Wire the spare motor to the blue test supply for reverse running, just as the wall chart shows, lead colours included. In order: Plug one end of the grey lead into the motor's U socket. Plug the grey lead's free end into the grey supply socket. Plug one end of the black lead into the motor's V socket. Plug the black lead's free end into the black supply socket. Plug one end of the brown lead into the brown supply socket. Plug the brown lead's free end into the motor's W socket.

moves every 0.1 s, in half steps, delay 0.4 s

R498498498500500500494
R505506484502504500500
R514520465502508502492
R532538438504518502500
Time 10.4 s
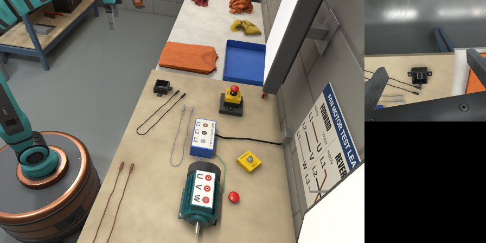C548 R430628516500600500497500600110

R547554419506528504491
R564564408508536506500
R574568404510542507492
R580566409509546509500
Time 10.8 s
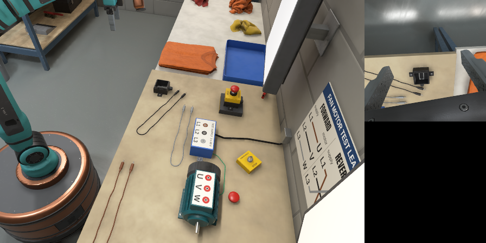C548 R432631511499600501501499600096

R583564415509548509492
R583560423509548509500
R584558429510548507493
R584556435510548507500
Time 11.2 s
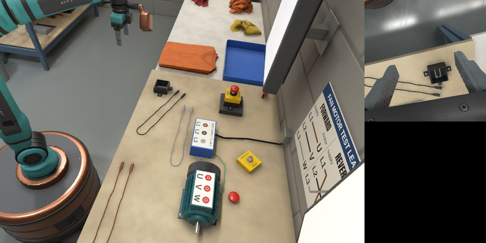C548 R444642497496600507524494597079

R582554439510548507493
R581552445509548509500
R581550447509548509493
R581550451509548509500
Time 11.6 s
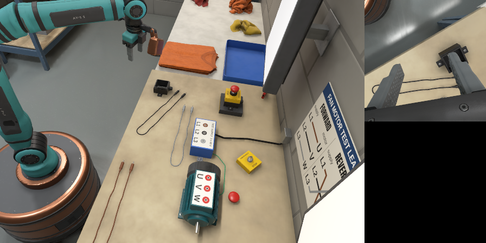C548 R459652485493599514550491586064

R581550451509548509493
R579550455509548509500
R579548457512548507493
R579548461512548507500
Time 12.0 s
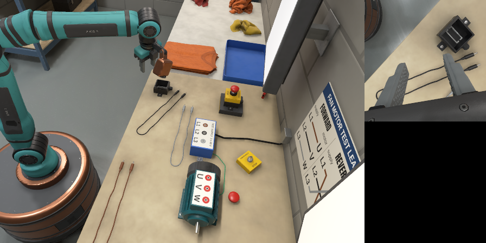C548 R473661476493597522572490568050

R576548463512548507494
R574548464509548509500
R574550466509548509500
R572552468509548509500
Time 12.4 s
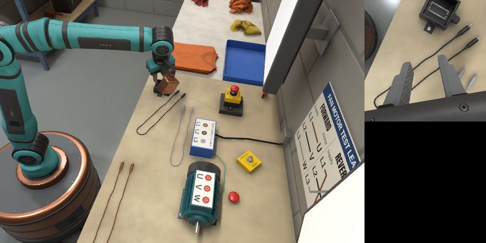C548 R487670469495595530589490545036

R570554470509548509500
R564556474511548509500
R558560475509548509500
R545560481510540507500
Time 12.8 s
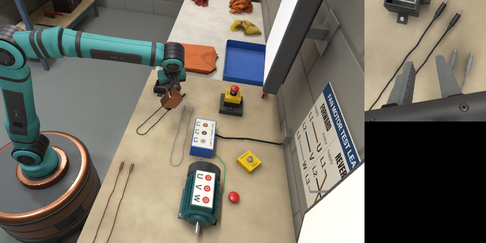C548 R499679463499593536598494518030

R533558486506530504500
R519542491504518502500
R508524496
hold
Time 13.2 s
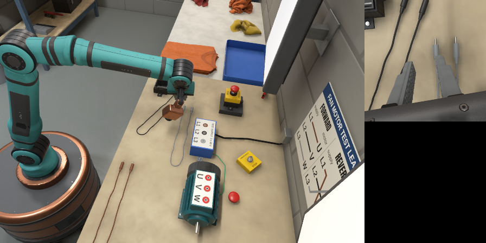C548 R510689459505591541600499491030

hold
hold
hold
R498496500
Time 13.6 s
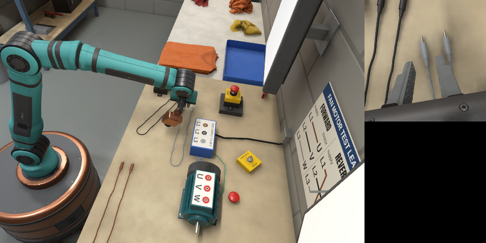C548 R512695458507590542598500483030

hold
R496494500
R496494500
R496494500
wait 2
R499512510500502500496
R501526518500504500500
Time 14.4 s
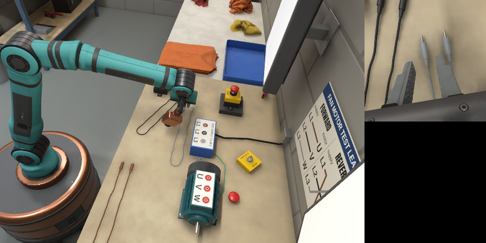C548 R512694458507591542599500483030

R502544526500506500500
R502550526500508498500
R501546520
R499536512
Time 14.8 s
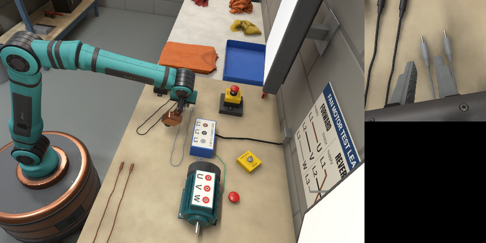C548 R512696460507591542598500482026

hold
hold
hold
R498498500
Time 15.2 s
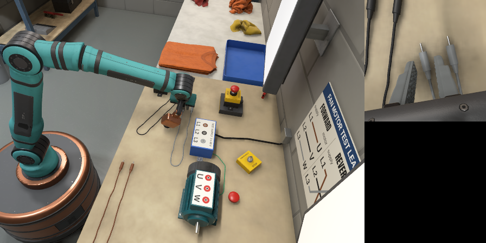C548 R513704463510590542598500479026

hold
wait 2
R498496500500500500474
hold
hold
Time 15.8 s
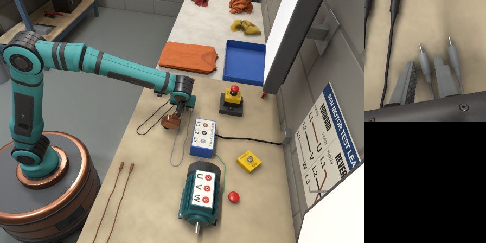C548 R513705463510590542598499479026

hold
R500494500
R498470498
R498440496496500500500
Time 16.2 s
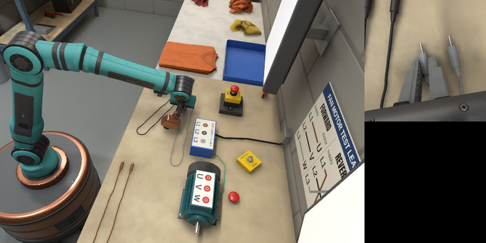C548 R513705463510590542598500479010

R497404490490496497500
R495380484482492497500
R498366472474490496500
R497362458466488494500
R498366442460486494500
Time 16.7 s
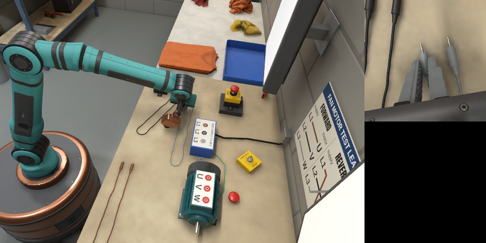C548 R513700463510591541598499478010

R498374430458484493500
R501386420456482493500
R503398412454482493500
R504410404452482491500
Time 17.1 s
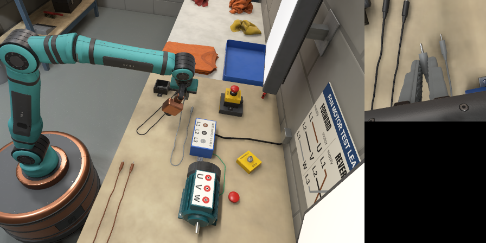C548 R513679458510596527599494485010

R506418398452482491500
R509428392452482491500
R511438388452482493500
R511446382452484493500
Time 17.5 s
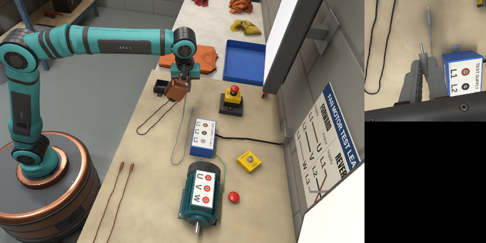C548 R513660445513599504599488497010

R513454379452484491500
R516458375452482491500
R518466373452482491500
R520474369452482491500
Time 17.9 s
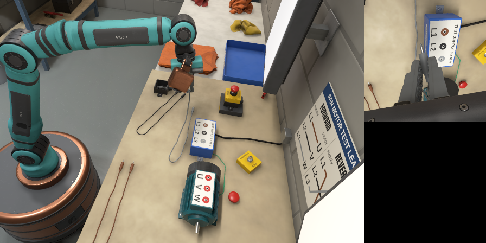C548 R515648427518596479598484512010

R520482365452482491500
R522488361450482491500
R523496359450482493500
R525506357452482493500
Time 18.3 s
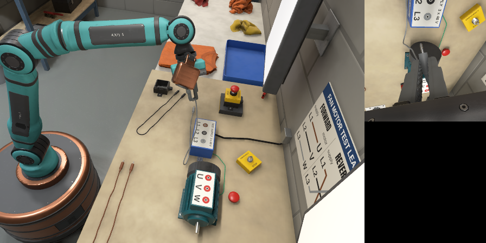C548 R518641407526587457595484525010

R527518357452482493500
R527534359454482491500
R526548367456482491500
R523568385462484492500
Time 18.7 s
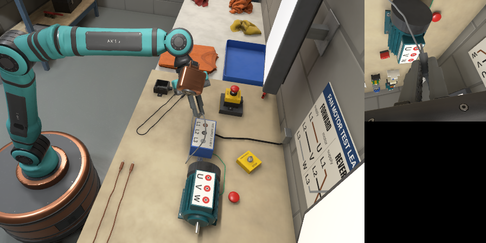C548 R522640384535571439592489539010

R520580407470488494500
R514584439480492497500
R508572464
R503546486
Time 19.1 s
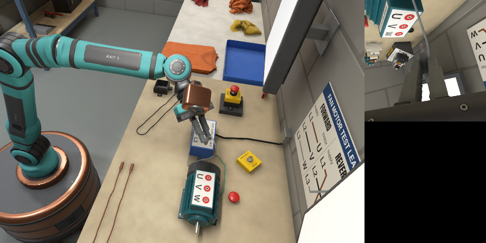C548 R527645361544552427587496549010

hold
hold
hold
R498498502
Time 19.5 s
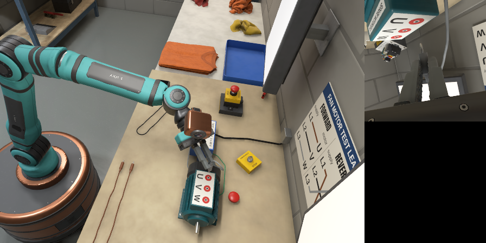C548 R530658350548543424584500553010

hold
hold
hold
R498498504
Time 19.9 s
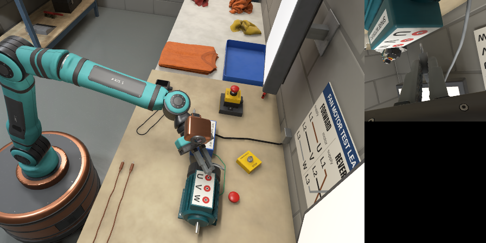C548 R530660350548543424584500554010

hold
hold
hold
hold
R498504502
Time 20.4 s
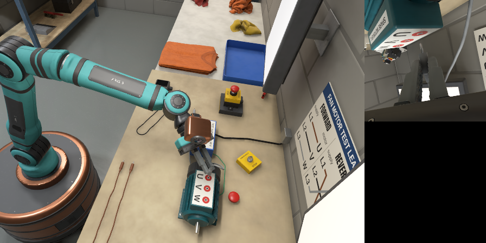C548 R530660350548543424584500554010

R500510502
R500518502
R500520502
R498522502
R496524502
R496524502
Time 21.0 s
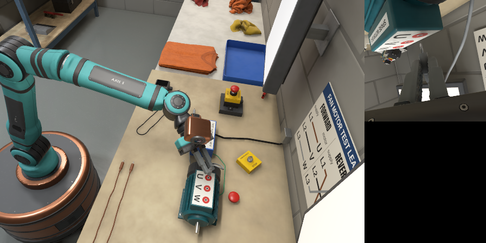C548 R530661350548543424584500554010

R498526502
R498522502
hold
hold
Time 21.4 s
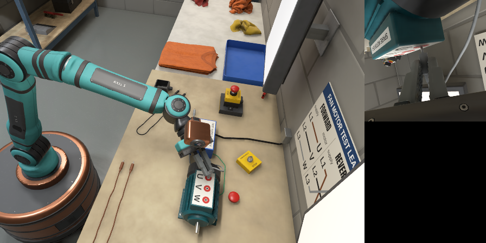C548 R531665350549542424584500554010

hold
R498504502
R498500500
R498496500
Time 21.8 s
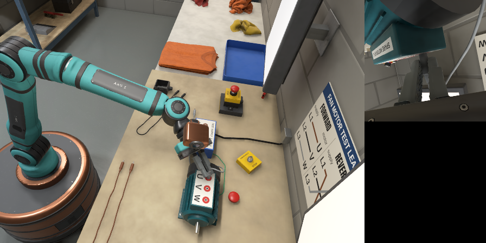C548 R530667350549541423584499554010

R498494500
hold
R498492502
hold
hold
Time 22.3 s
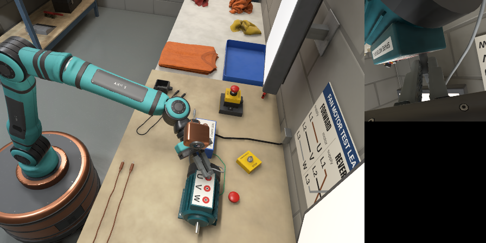C548 R531667350548543424584500553010

R498492502498500498512
hold
hold
hold
R491494513
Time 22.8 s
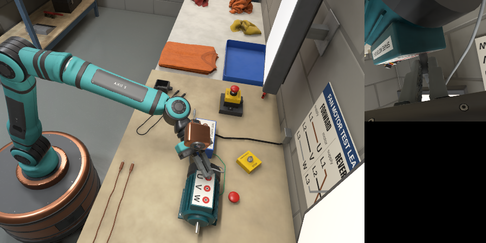C548 R531667350548543424585500553010

R480484533
R468472562506502500500
R459466588516506501500
R460468602528512502500
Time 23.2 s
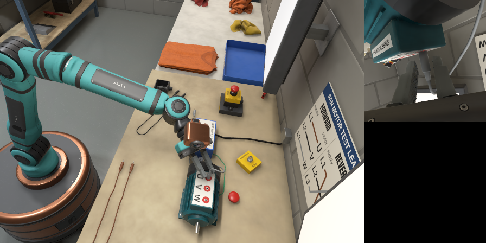C548 R531666350549542424585500553022

R466476602536516502500
R476488597542520503500
R484496591544520503500
R489500585544522505508
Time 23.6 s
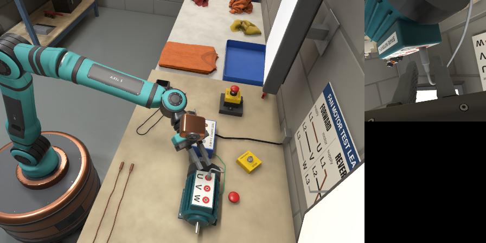C548 R526662360547546425585497552022

R493504584544520505500
R495508582544520505500
R497510582546520503500
R497512582546522503500
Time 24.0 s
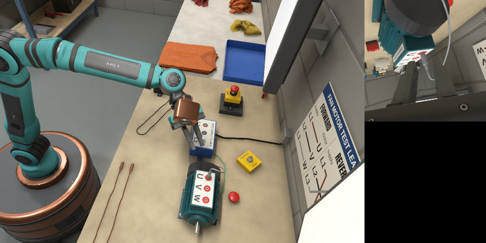C548 R521660376539563433591488540023

R499514582546522503500
R499516582544520503500
R501518582544520503500
R503520582544520503500
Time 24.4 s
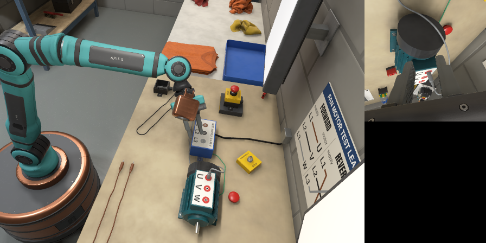C548 R521662390530579447595482526030

R505520584544520503500
R505522586544520503500
R503524588544520503500
R505528588544522503500
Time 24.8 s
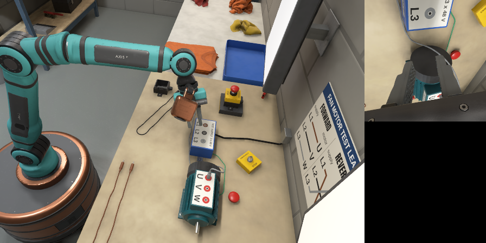C548 R521665403523591465597479509030

R505532590546522503500
R507534591546522503500
R504538592546520503500
R504540592544520503500
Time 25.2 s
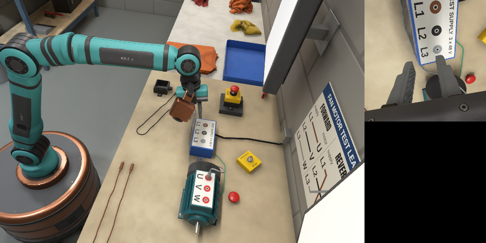C548 R522669418518597486598480492030

R504546592544520503500
R507554589544520503500
R507564583542520501500
R504570566536516502500
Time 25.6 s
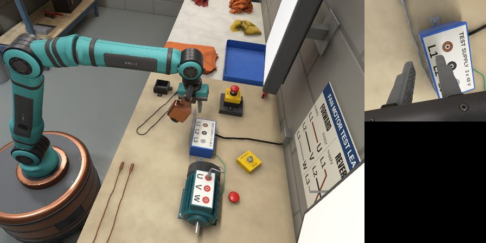C548 R523675433516598510596487475030

R501568546526512502500
R500554526516506501500
R499532510
hold
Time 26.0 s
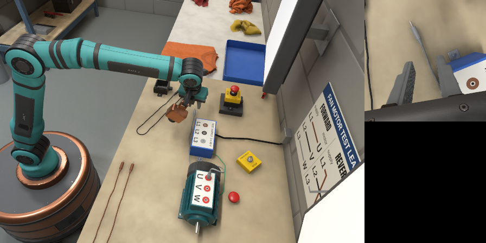C548 R524685448517593531593496462030

R498502500
R498498500
hold
R500500502
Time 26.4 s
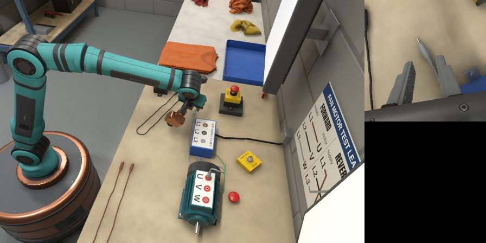C548 R524694452518590539591500459030

R503512510
R507528520500502500500
R510544527
R511552525498502500500
R507548518
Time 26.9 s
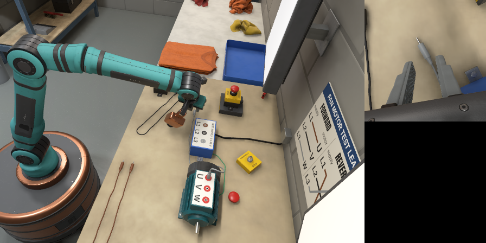C548 R524694452518590539591500459030

R501538510
R498520504
R498508500
hold
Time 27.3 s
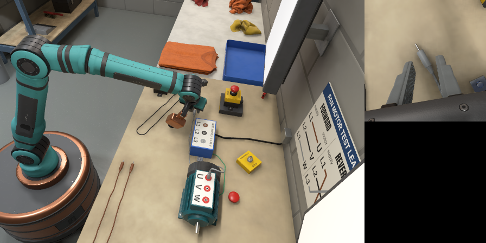C548 R526701456518590539591500458030

hold
hold
hold
hold
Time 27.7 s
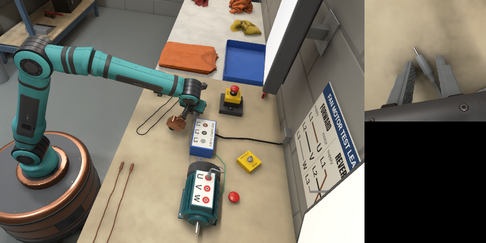C548 R526705457518591538591500458030

hold
R498498498
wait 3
R498498500500500498470
hold
hold
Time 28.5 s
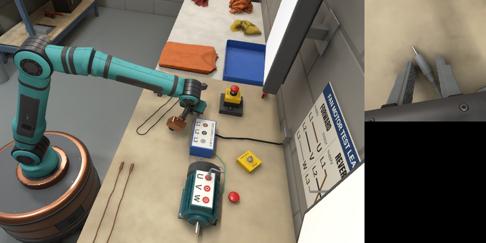C548 R526705457518591538591500458030

hold
R498494500
R498472498496498500500
R496444492492496500500
R495414482480490497500
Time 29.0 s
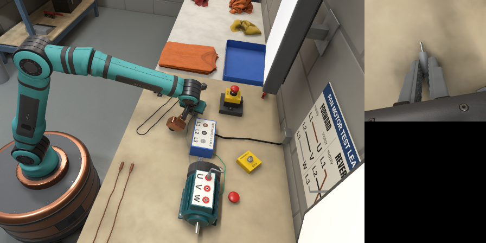C548 R526705457519590538591499458010

R492400469470484496500
R490402459462480496500
R491412451458478495500
R493424447456478495500
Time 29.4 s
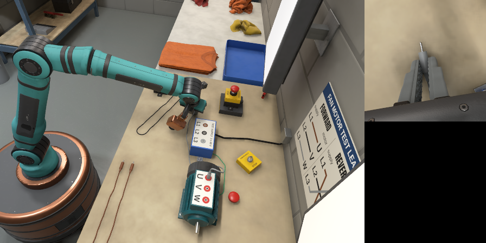C548 R526701456518591536591498459010

R493434445456476493500
R493440445456476493500
R493448443456476493500
R495452444456478495500
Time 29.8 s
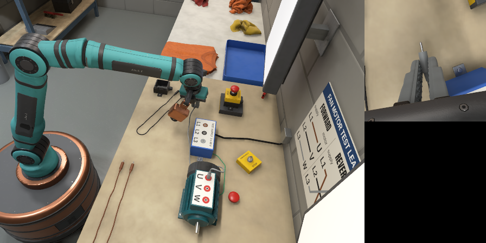C548 R525685449518597519595488471010

R497458444456478495500
R499462444456478495500
R499466444456476493500
R501468446456476493500
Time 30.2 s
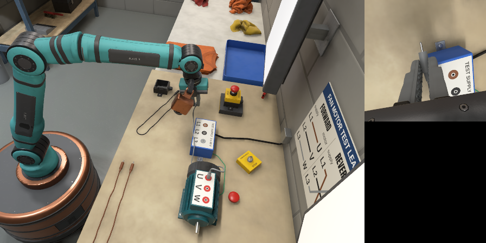C548 R524676440520598497597480489010

R501474446456478493500
R503478446456478493500
R503480446456478493500
R505482448456476493500
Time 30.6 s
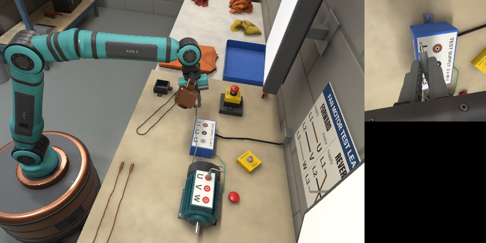C548 R525670431525594476597476507010

R505486448456476493500
R507492450456476493500
R509496450456478493500
R509502452456478493500
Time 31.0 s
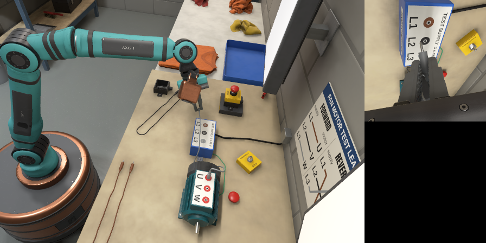C548 R525666422533584457594477526010

R511506455456478493500
R513516457456476495500
R515524459456476495500
R514538463458478495500
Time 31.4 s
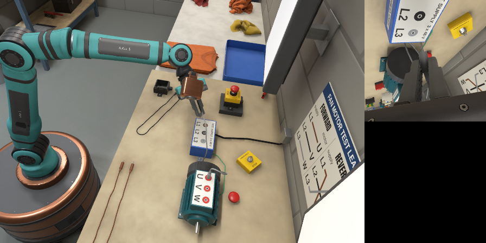C548 R527665413542570443588482544010

R512550469462480494500
R509558479474486496500
R505556488486492497500
R502538496
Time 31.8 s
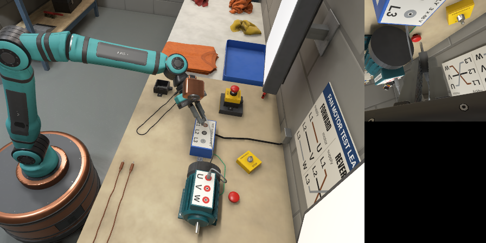C548 R530669406553553434581493558010

hold
R498502500
hold
hold
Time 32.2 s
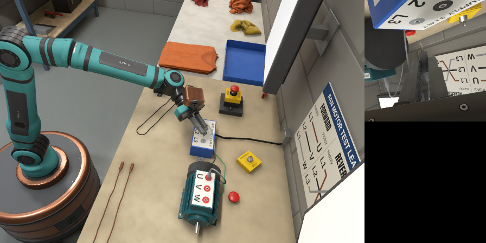C548 R532678403559542431576500565010

R498504500
R498512500
R498518502
R498520502
R498522502
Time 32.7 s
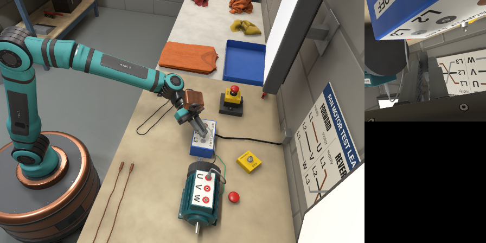C548 R532680403559542431576500565010

R498526500
R498526500
R498526500
hold
